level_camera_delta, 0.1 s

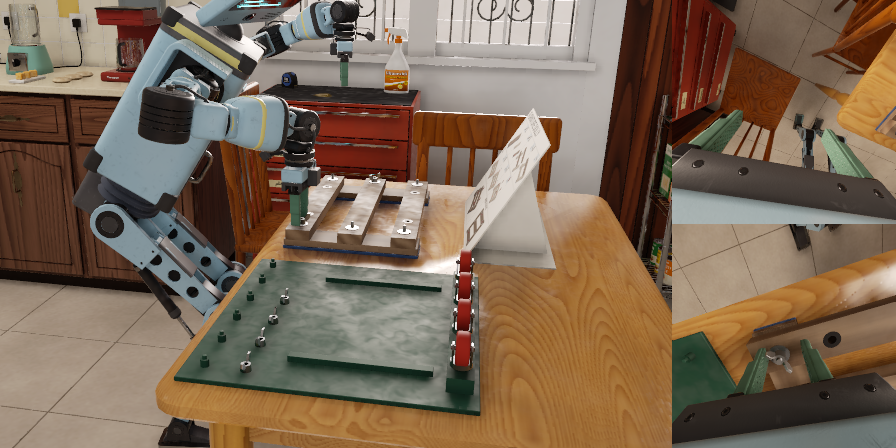R -74 516 1521, 1 100 0, 25 0 97, 46. L 30 319 2304, 0 100 0, 2 0 -100, 110. Base. Camera 1338, 1 33 94, 100 -2 0

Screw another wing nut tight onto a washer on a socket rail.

R493500504499492501499 L500500500 B500500500
